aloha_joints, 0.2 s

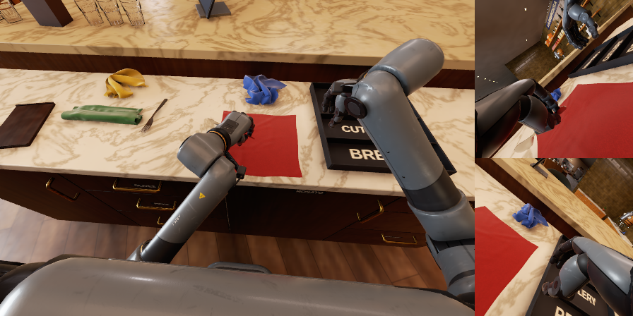R joints 23 43 -14 130 34 -100 42, 535 -220 142, -1 0 -100, 100 1 -1, 41, tips 17 18 124, 26 75 124, 6 75 124, -15 75 121. L joints -2 11 -39 130 -12 -57 17, 503 11 74, 46 -18 -87, -78 39 -50, 0, tips 17 -40 122, 24 -55 124, 6 -57 123, -13 -57 120. Torso joints 687. Base. Head 5 56. Camera 121 5 510, 56 5 -83, 8 -100 0
[-0.040, 0.188, -0.674, 2.266, -0.212, -0.996, 0.292, 0.00, 0.017, -0.040, 0.122, 0.024, -0.055, 0.124, 0.006, -0.057, 0.123, -0.013, -0.057, 0.120, 0.398, 0.759, -0.253, 2.276, 0.591, -1.739, 0.728, 0.42, 0.017, 0.018, 0.124, 0.026, 0.075, 0.124, 0.006, 0.075, 0.124, -0.015, 0.075, 0.121, 0.687, 0.000, 0.000, 0.000, 0.083, 0.974]

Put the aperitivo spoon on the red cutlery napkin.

[0.050, 0.121, -0.763, 2.155, -0.411, -1.114, 0.447, 0.00, 0.021, -0.058, 0.115, 0.023, -0.040, 0.118, 0.006, -0.052, 0.120, -0.014, -0.056, 0.119, 0.397, 0.759, -0.252, 2.277, 0.591, -1.738, 0.727, 0.42, 0.017, 0.018, 0.124, 0.026, 0.075, 0.124, 0.006, 0.075, 0.124, -0.015, 0.075, 0.121, 0.688, 0.000, 0.000, 0.000, 0.083, 0.974]
